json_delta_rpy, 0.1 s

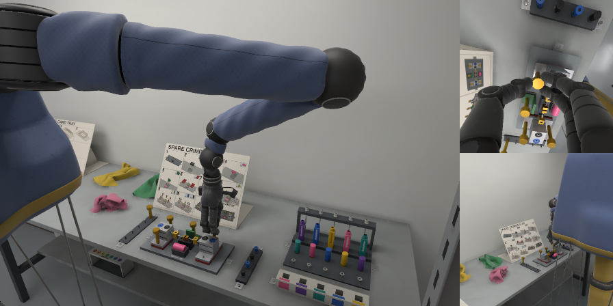R 494 -346 899, -1 1 -100, -99 -15 0, 12, tips 0 -18 175, 15 17 177, -15 17 177. Base. Camera -276 -783 1543, 83 40 -38, 42 -91 -3

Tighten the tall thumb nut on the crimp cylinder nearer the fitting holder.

{"arm": {"position": {"x": 0.2, "y": -0.6, "z": -0.1}, "rotation": {"roll": -0.1, "pitch": 0.0, "yaw": -10.5}, "grip": 0.00}}
